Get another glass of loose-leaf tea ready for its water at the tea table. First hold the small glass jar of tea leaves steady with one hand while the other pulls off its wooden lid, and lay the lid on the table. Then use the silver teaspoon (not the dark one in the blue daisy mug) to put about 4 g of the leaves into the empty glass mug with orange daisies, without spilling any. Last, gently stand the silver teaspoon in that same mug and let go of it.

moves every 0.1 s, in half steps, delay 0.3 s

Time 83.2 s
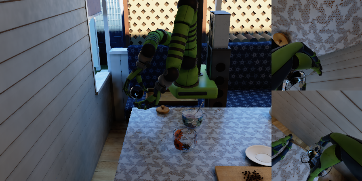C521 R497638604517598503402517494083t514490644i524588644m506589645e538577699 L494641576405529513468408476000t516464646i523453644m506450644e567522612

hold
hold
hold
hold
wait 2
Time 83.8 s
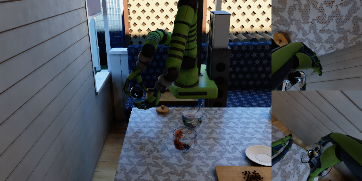C521 R497638604517598503402517494083t514490644i524588644m506589645e538577699 L494641576405529513468408476000t516464646i523453644m506450644e567522612

Lt503482498
hold
hold
hold
hold
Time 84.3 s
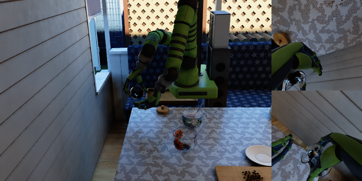C521 R497638604517598503402517494083t514490644i524588644m506589645e538577699 L494641576405529513468408476000t515464646i523453644m506450644e567522612

hold
hold
hold
hold
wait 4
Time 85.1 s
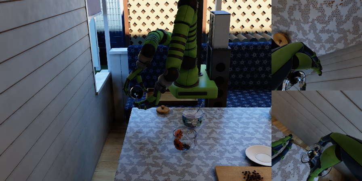C521 R497638604517598503402517494083t514490644i524588644m506589645e538577699 L494641576405529513468408476000t515464646i523453644m506450644e567522612

hold
hold
hold
hold
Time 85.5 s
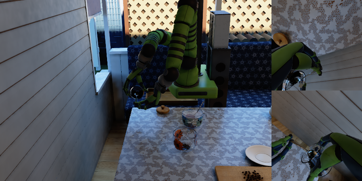C521 R497638604517598503402517494083t514490644i524588644m506589645e538577699 L494641576405529513468408476000t515464646i523453644m506450644e567522612

hold
hold
hold
hold
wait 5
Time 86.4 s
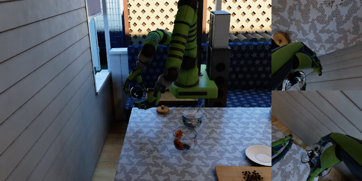C521 R497638604517598503402517494083t514490644i524588644m506589645e538577699 L494641576405529513468408476000t515464646i523453644m506450644e567522612

hold
hold
hold
hold
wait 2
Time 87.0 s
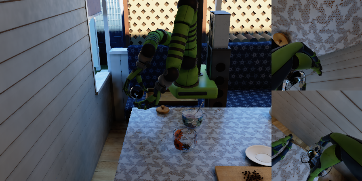C521 R497638604517598503402517494083t514490644i524588644m506589645e538577699 L494641576405529513468408476000t515464646i523453644m506450644e567522612

hold
hold
hold
hold
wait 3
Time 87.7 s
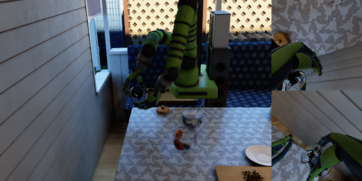C521 R497638604517598503402517494083t514490644i524588644m506589645e538577699 L494641576405529513468408476000t515464646i523453644m506450644e567522612

hold
hold
hold
Lt503482498i498512495m500508496
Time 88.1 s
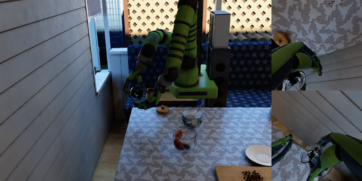C521 R497638604517598503402517494083t514490644i524588644m506589645e538577699 L494641576405529513468408476000t515464646i523453644m506450644e567522612

hold
hold
hold
hold
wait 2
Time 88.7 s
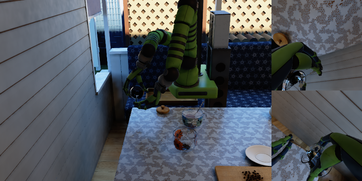C521 R497638604517598503402517494083t514490644i524588644m506589645e538577699 L494641576405529513468408476000t515464646i525453644m506450644e567522612

hold
hold
hold
hold
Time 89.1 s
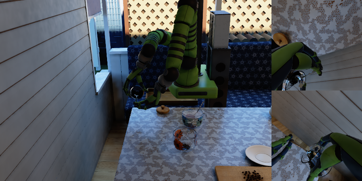C521 R497638604517598503402517494083t514490644i524588644m506589645e538577699 L494641576405529513468408476000t515464646i525453644m506450644e567522612

hold
hold
hold
hold
